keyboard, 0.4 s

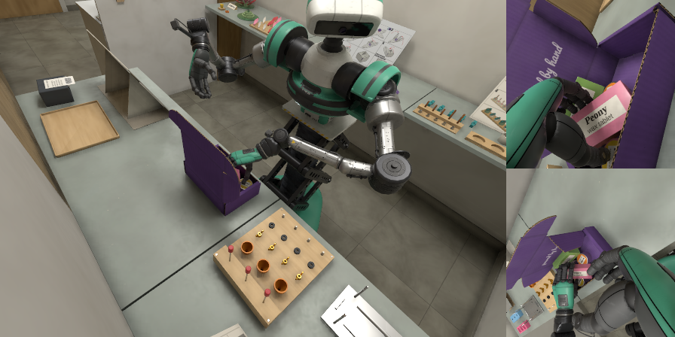R -105 463 798, 57 21 -79, -49 86 -13, 60, tips 15 10 124, 21 84 125, 4 85 125, -12 85 122, -27 87 109. L 1 689 589, -26 90 -36, 96 27 -1, 68, tips 14 -5 125, 21 -88 125, 5 -88 125, -12 -89 122, -27 -91 109. Base. Camera 1574, 8 73 68, 99 -11 0

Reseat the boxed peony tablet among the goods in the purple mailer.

L> x11 thumb 0 -7 0 index 0 8 0 middle -1 8 0 ring 0 8 0 little 0 8 1
